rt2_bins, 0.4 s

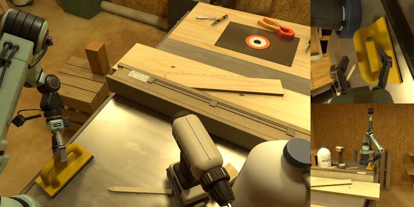R 192 -60 944, -79 3 -61, 56 46 -69, 65. Camera -173 -257 1517, 64 -12 -76, -23 -97 -4

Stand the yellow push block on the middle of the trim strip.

0 128 128 128 128 128 128 184
